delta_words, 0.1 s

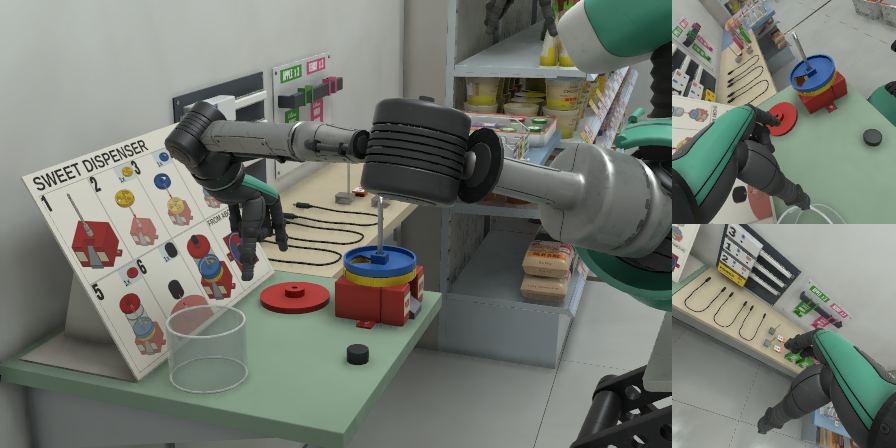R 341 145 1631, 0 100 0, -89 0 45, 96, tips 15 -12 123, 21 106 124, 4 106 125, -13 107 122, -28 104 102. L -99 404 1117, 11 99 -3, -34 1 -94, 72, tips 15 12 123, 15 -106 124, 6 -43 74, -10 -41 66, -22 -39 60. Base. Camera 539, 0 30 95, 100 1 0

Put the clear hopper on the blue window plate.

R right 0 L left 33 down 3 near 39 tipaway 1 tipleft 3 open 1t500501501i500500500m500500500r500500500l501500499 B500500500
